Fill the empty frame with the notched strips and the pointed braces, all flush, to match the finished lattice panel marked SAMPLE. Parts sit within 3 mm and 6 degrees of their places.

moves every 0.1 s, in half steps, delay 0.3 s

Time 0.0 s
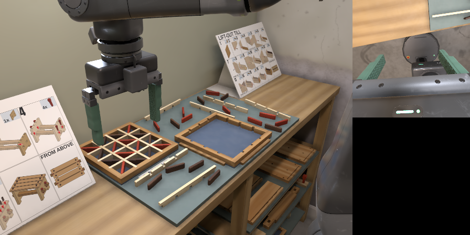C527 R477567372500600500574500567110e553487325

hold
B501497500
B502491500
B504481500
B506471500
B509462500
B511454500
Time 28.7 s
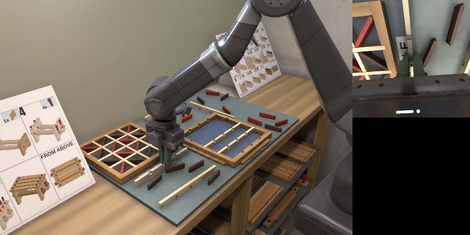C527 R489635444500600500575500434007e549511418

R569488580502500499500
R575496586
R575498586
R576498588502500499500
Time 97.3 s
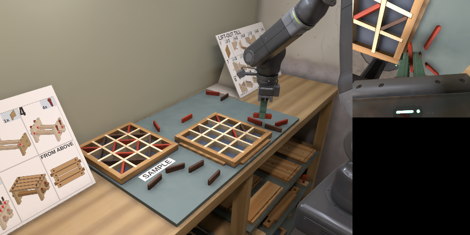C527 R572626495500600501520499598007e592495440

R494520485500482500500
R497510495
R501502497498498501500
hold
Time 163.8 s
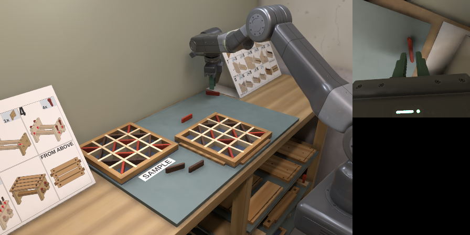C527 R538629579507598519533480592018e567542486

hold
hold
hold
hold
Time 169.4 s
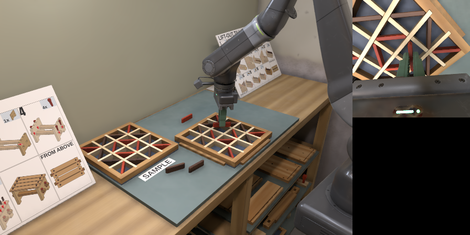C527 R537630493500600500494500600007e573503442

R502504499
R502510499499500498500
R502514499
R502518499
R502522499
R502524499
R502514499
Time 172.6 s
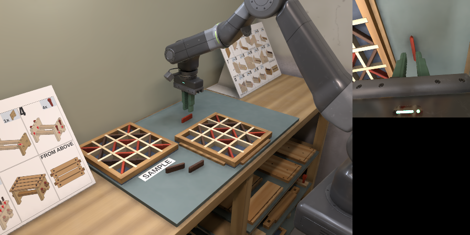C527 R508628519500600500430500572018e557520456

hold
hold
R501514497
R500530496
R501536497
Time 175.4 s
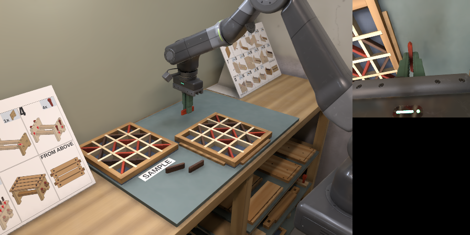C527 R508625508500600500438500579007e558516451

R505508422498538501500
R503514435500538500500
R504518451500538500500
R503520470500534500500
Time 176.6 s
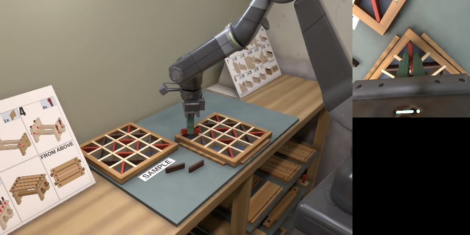C527 R509631481500600500494500600007e560508436

R503516501
R503518501
R502524499
R502524499
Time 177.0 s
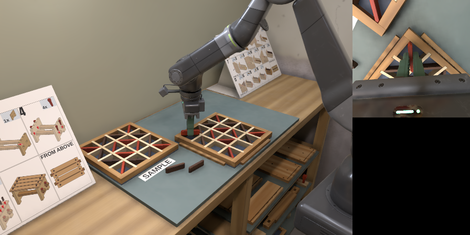C527 R509633481500600500494500600007e559509437

R502514499
hold
hold
R502498499
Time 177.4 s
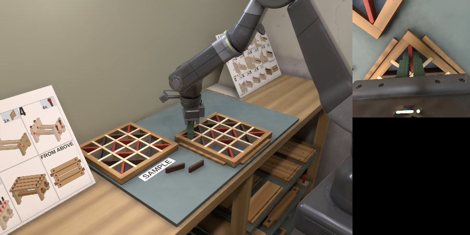C527 R509637481500600500494500600007e556511438

hold
hold
hold
R502498499500500500511
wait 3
R503488501
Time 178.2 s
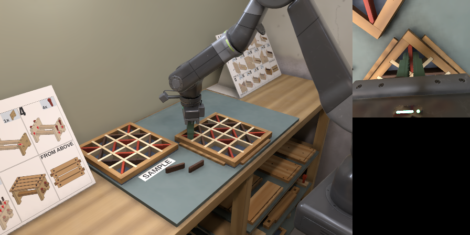C527 R509637481500600500494500600007e556511438

R503464501
R499446491
R492446467500496500500
R484460442500490500500
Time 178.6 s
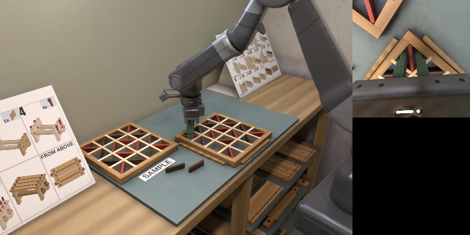C527 R509635482500600500494500600018e557511438

R476478421500484500500
R472490410500482500500
R470496406500480500500
R470498406500480500500
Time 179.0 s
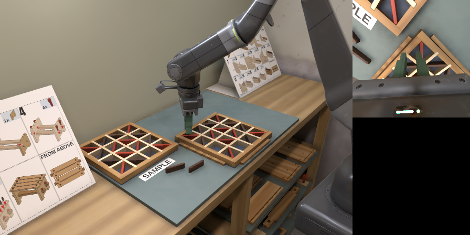C527 R506626473500600500489500599018e561506432

R473502411498480501500
R476506421498480501500
R482512434500482500500
R487516452500484500500
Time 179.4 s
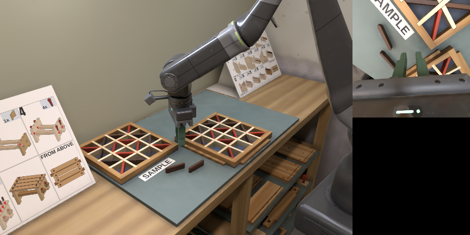C527 R500625453500600501475499597018e560504422

R494518471498486501500
R499514487498490501500
R501508497
hold
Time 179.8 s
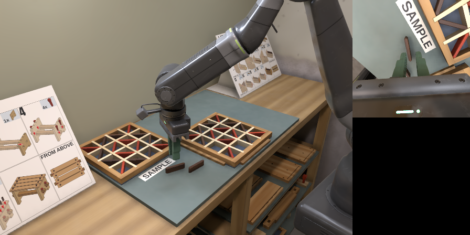C527 R495628440500600501462499593018e558505415

R503498501
hold
hold
hold
hold
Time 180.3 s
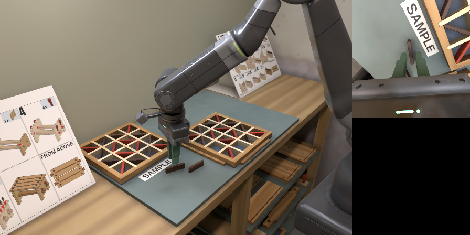C527 R495630439500600500459500591018e556506414

hold
R507514500500496500500
R510530501500492500500
R507534500
R503528501
R502520499
R503510501
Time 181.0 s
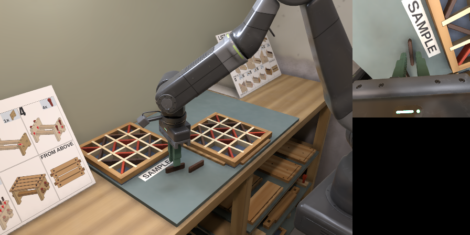C527 R496633439500600500457500590018e555507415

hold
hold
R502498499500500500482
hold
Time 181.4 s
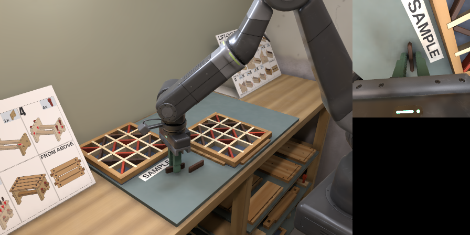C527 R496638439500600500456500590018e552509415

hold
hold
hold
hold
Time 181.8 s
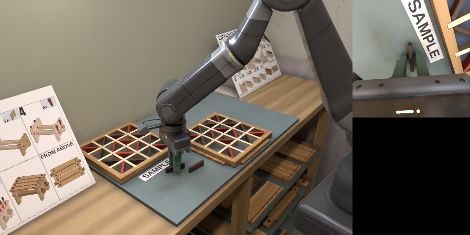C527 R496638439500600500456500590018e552509415

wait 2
R503468501
R507438503
R523436514500504500500
R541454526500508500500
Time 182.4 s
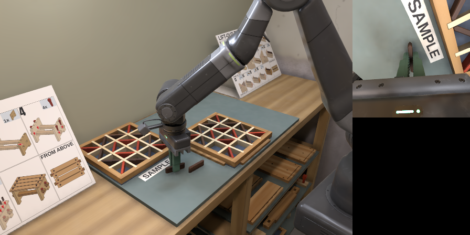C527 R496638439501600500456500590007e552509415

R560474541500514500500
R572486550500520500500
R579494555500522500500
R579498555500522500500
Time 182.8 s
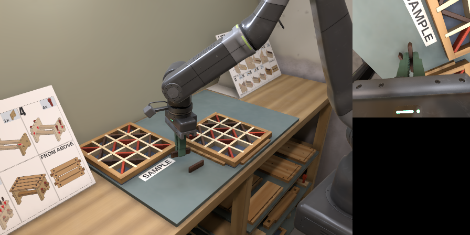C527 R502626443500600500460500592007e561503416

R574504554502520499500
R568508548502520499500
R555514537500522500500
R542518528500522500500
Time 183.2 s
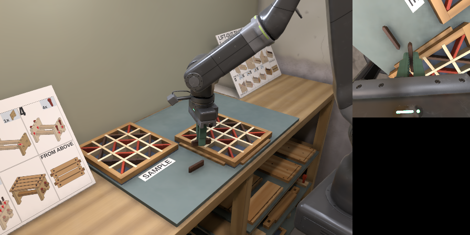C527 R518625455500600500475500597007e570499421

R525520518502516499500
R514520508502510499500
R505512501500506500500
hold
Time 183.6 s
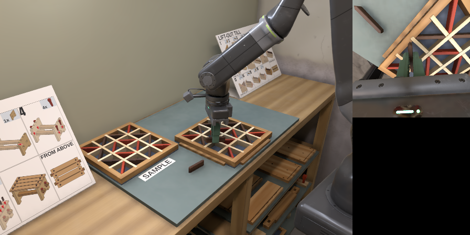C527 R528629463500600500491500600007e573498425

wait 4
R499500498
hold
hold
hold
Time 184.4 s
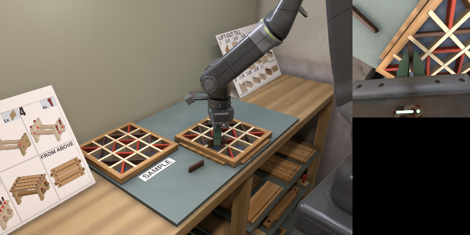C527 R529631464500600500494500600007e572499426

R503504501
R503510501
R503514501
R502518499
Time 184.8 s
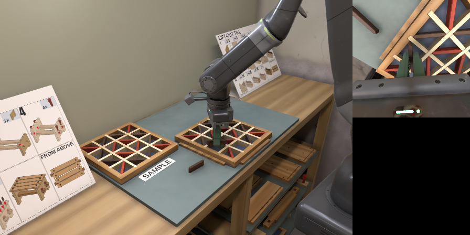C527 R529631463500600500494500600007e572499426

R502522499
R502524499
R502514499
R503504498
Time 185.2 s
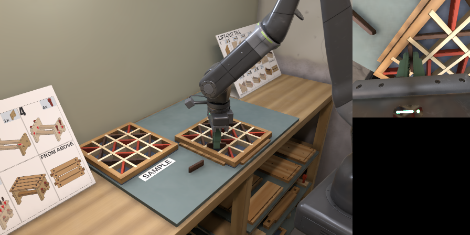C527 R529635463500600500494500600007e569500428

hold
hold
R502498499
hold
hold
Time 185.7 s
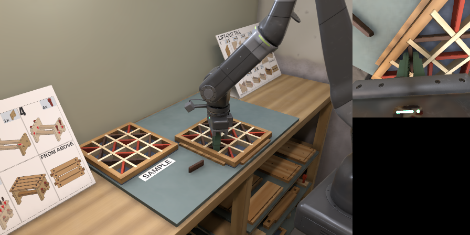C527 R529637463500600500494500600007e567502428

hold
R502500499500500500511
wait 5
R503488501
R503462501
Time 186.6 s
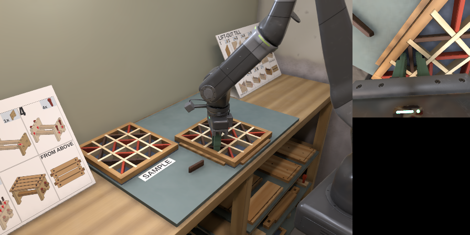C527 R529637463500600500494500600018e567502428

R498444492500496500500
R487446478500486500500
R472460461500476500500
R458478446500466500500
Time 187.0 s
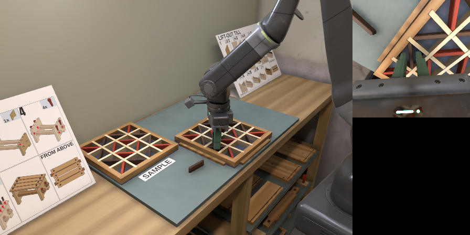C527 R529632463500600500494500600018e570500427

R451492438500462500500
R451500438500460500500
R458506446498460501500
R468512454498460501500
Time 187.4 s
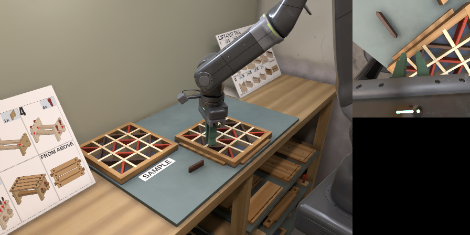C527 R522625454500600500474500597018e574497421

R476516468499464503500
R487518482501468502500
R496514493500476500500
R501508497
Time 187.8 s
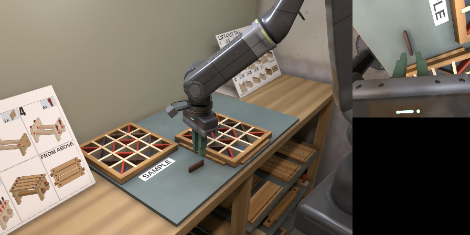C527 R513627443500600500447500585018e569499416

hold
hold
hold
hold
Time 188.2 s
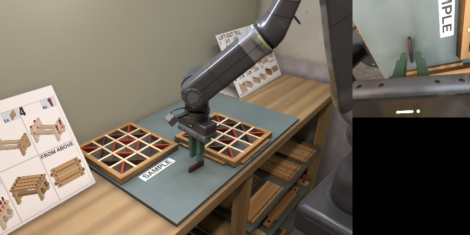C527 R512630441500600500436500577018e566500415

hold
R503498501
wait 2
R502514499500496500500
R501530497
R501536497
R502530499
R502520499
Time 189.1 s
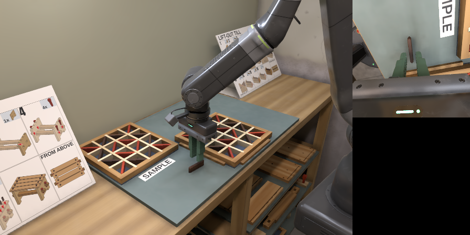C527 R512631441500600500435500576018e565501415

R502508499
R503502501
hold
R503500501500498500482
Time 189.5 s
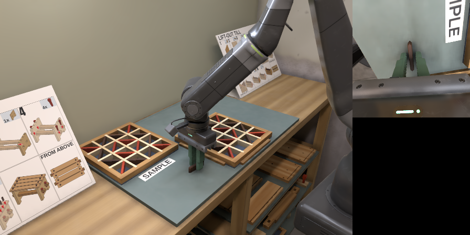C527 R512637441500600500434500576018e560504416

hold
hold
hold
hold
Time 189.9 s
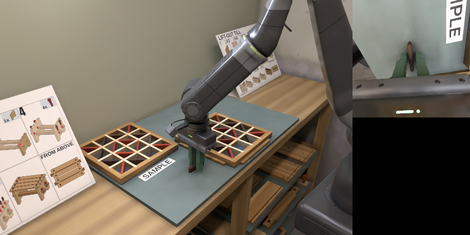C527 R512638441500600500434500575018e560504416

hold
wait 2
R502468499
R505438501498502501500
R524436513498508501500
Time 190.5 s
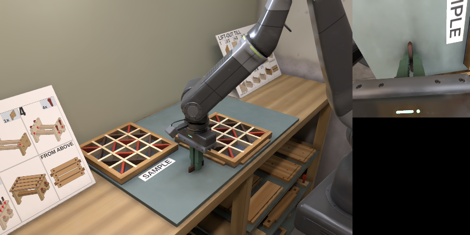C527 R512638441500600500434500575007e560504416

R544454527500516500500
R566474540502524499500
R581486550502532499500
R586494554500534500500
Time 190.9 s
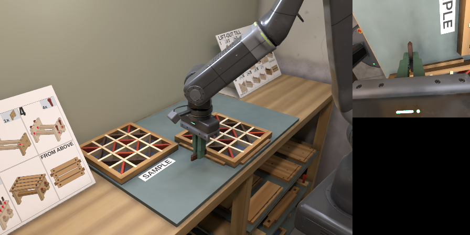C527 R515627443500600500437500578007e568499416

R586500554500534500500
R581504550502536499500
R574508546502536499500
R562514538500534500500
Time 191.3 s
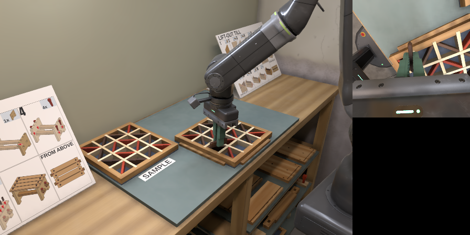C527 R531625454500600500456500590007e578495419

R547520528500534500500
R528522516501528497500
R512520509501520497500
R507512503500510500500
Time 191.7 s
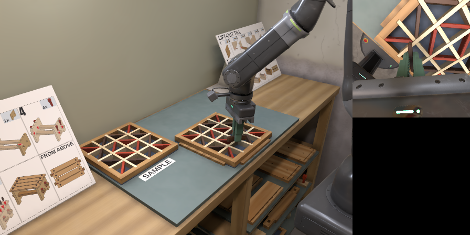C527 R546627463499600500482500598007e584494424

hold
hold
hold
hold
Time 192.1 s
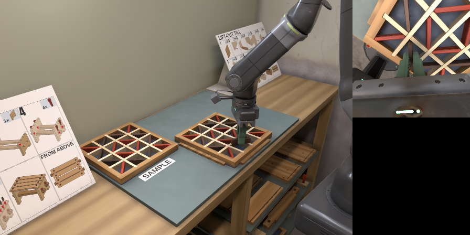C527 R549631465500600500494500600007e582495427

hold
R499500498
hold
R499500498
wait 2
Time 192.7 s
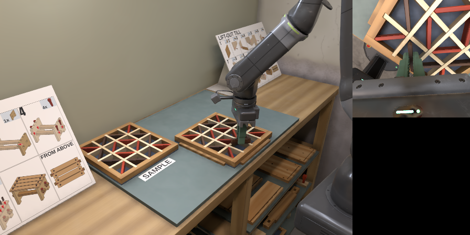C527 R548631465500600500494500600007e582495427

hold
R503504501
R503510501
R502516499
R502520499
R502524499
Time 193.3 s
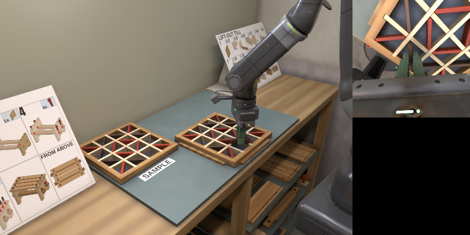C527 R548631465500600500494500600007e581495427

R502524499
R502514499
hold
hold
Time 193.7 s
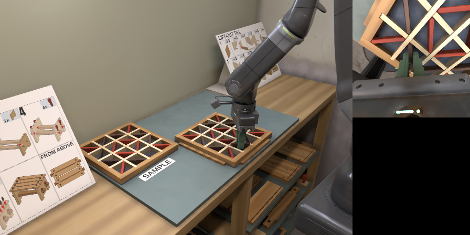C527 R549636465500600500494500600007e578497429

R502500499
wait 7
R502500499500500500511
hold
hold
hold
R500492500
